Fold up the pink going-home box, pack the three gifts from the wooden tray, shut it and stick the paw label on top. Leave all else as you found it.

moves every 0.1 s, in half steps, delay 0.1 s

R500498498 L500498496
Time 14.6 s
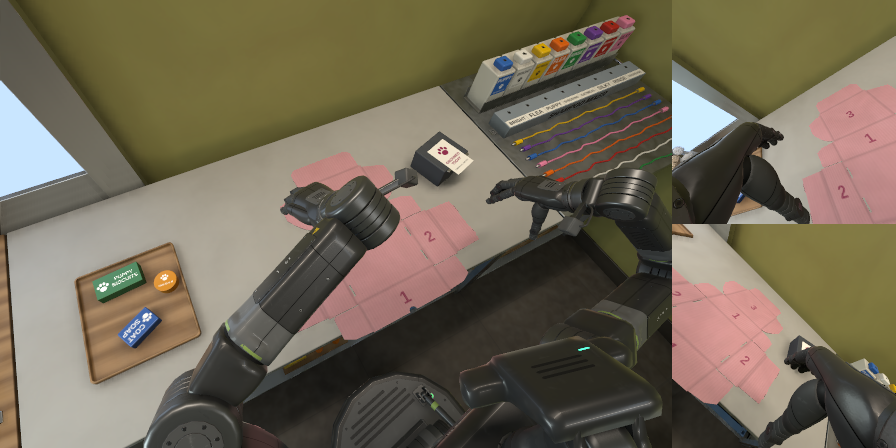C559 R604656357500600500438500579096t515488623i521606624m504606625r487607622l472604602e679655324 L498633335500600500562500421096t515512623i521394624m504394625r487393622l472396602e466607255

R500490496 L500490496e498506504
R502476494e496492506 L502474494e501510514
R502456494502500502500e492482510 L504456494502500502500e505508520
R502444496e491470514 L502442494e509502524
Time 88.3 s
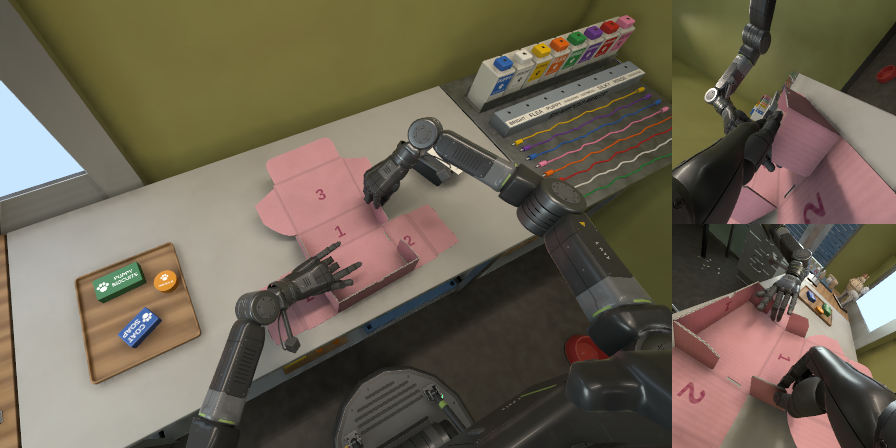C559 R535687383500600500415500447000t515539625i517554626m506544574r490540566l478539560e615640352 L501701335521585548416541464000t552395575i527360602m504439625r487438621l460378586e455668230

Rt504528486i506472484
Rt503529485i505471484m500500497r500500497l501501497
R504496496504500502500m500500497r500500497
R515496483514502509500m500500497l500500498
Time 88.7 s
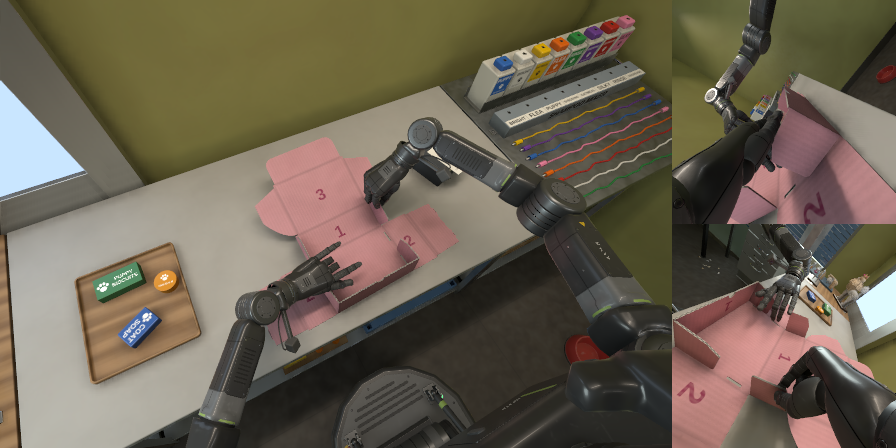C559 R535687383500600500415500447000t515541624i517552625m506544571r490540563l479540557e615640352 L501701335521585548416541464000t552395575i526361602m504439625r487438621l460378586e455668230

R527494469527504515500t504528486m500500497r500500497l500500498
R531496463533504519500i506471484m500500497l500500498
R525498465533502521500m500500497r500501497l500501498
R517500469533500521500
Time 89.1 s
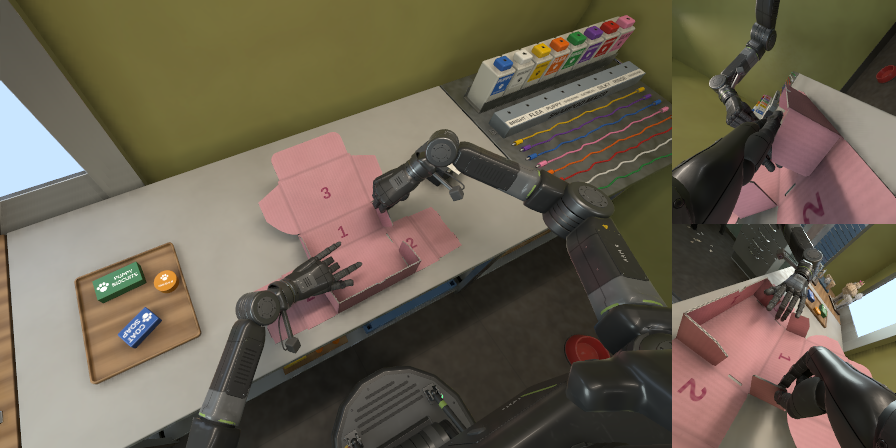C559 R539686378490598517414500449000t515541624i517552625m506544567r490540560l479540554e630642352 L501701335521585548416541464000t552395575i526361602m504439625r487438621l460378586e455668230

R517502469533500519500m500500497r500501498l500501498
R517506469533500519500e567504481
R517508471533500519500
R517512471533500519500m500501499r500501499l500501499
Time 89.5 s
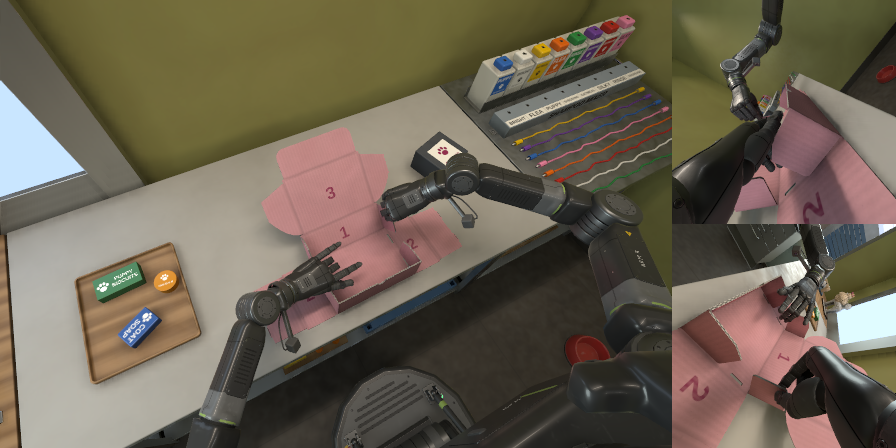C559 R542686373477589539414500449000t515541624i517552625m506544564r490541557l478541552e645644349 L501701335521585548416541464000t553395575i526361602m504439625r487438621l460378586e455668230

R517514471529498517500
R517516471514498509500
R515518473500500500500r500501499
R513522475490500494500
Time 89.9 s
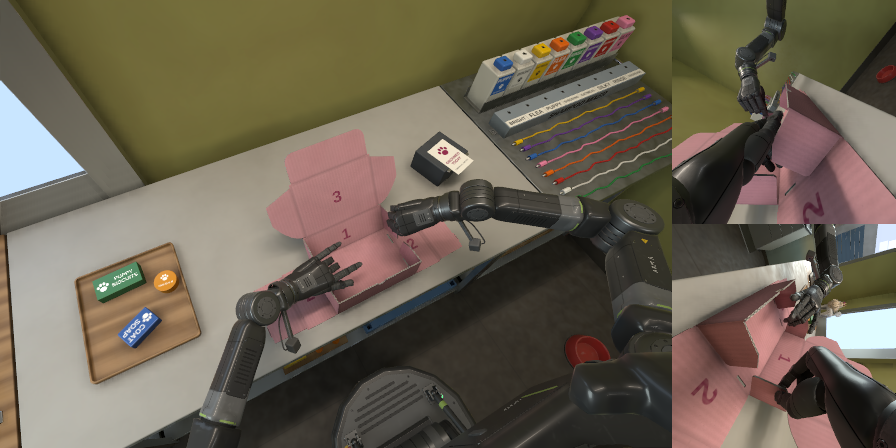C559 R544687369468580552414499449000t515541624i517552625m506545563r490542557l478542551e655645345 L501701335521585548416541464000t552395575i526361602m504439625r487438621l460378586e455667231

R515528475488500490500
R517536475486500489500
R515538477486500491500 L502508498498500500500
R510530488490500492500 L504512494488500492500
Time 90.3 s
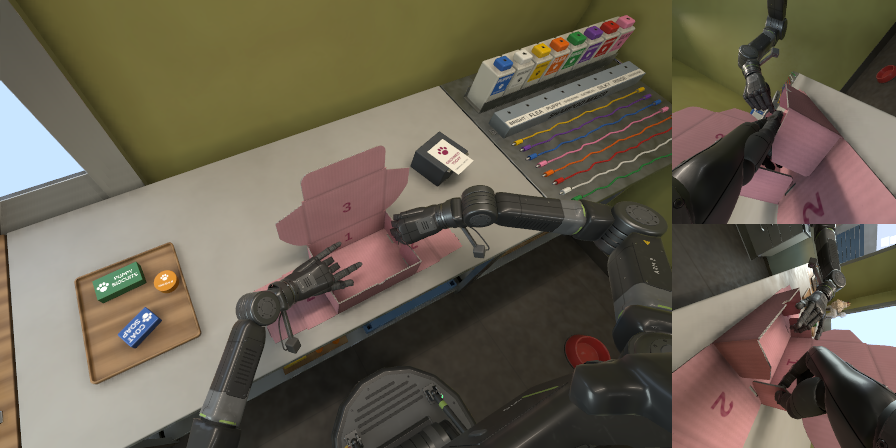C559 R547691363472584546414499449000t515541623i516553625m506545563r490543556l478542551e656646344 L501701335521585548416541464000t552395575i526361602m504439625r487438621l460378586e455667231

L506516492475502485500
R500512502 L506518490469502481500
L508520488467500479500
L507520486465500479500
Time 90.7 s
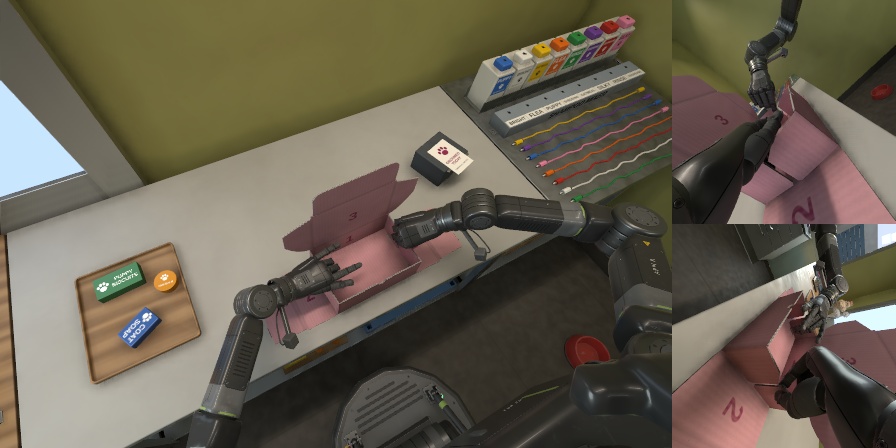C559 R548693362473586544414499449000t515541623i516552625m506545563r490543556l478542551e657647344 L502702333530589534420543457000t553395575i526361602m504439625r487438621l460378586e455667233

L509518486463500477500
L509516486463500477500
L509514486467500479500e503500518
L506512490479500487500
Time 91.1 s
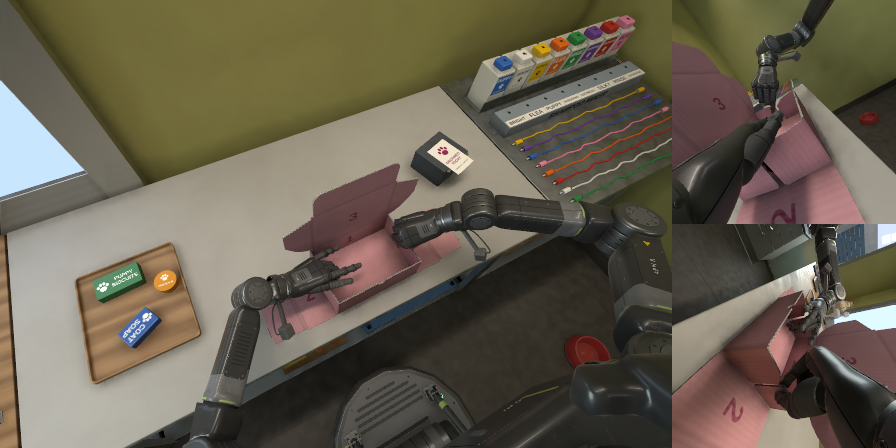C559 R548693362473586544414499449000t515541624i516552625m506545563r490543556l478542551e657647344 L505704330544589512427543446000t553396575i526361602m504439625r487439621l460378586e457668238

hold
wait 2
Rt505526488i506472485
Rt502513495i503486494
Rt499500500i500501500
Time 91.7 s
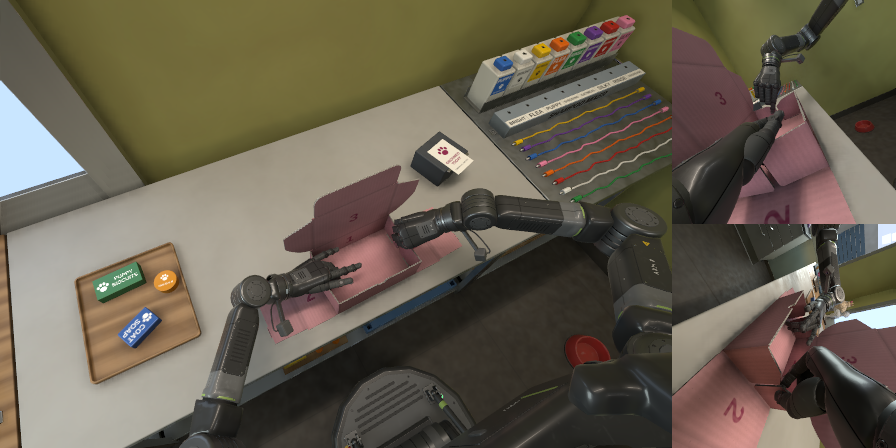C559 R548693362473586544414499449000t515541624i516552625m506545563r490543556l478542551e657647344 L505704329547588507429543444000t554396575i526361602m504439625r487439621l460378586e456667239

Rt500499500
Rt499498500i499501500
Rt500498500i499501500 L502510496
Rt500497500i499503500
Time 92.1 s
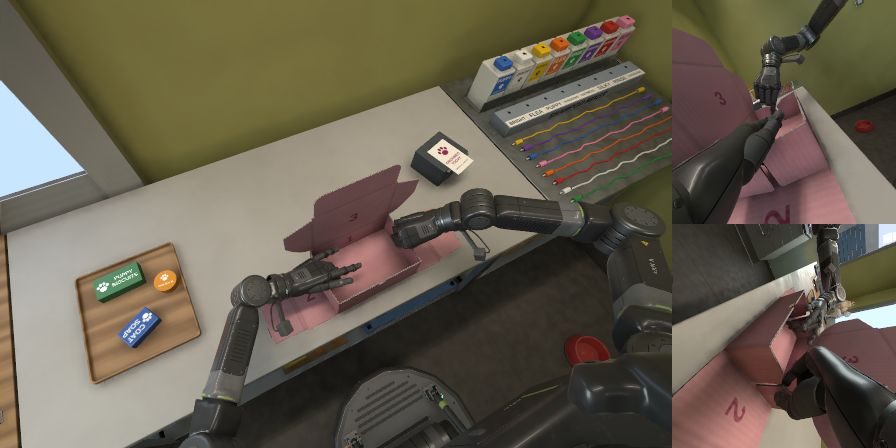C559 R548694362473586543414499449000t515539624i516555626m506545563r490543556l478542551e656647344 L505704329547588507429543444000t554396575i526361602m504439625r487439621l460378586e456667239

Rt500491500i498510499m500501503r500498503l500499501
Rt501486500i499515499m500498507r500498506l501497503
Rt500482500i499518500m500499504r500498506l501497505
Rt500482500i500518500m500499506r500500503l501499505
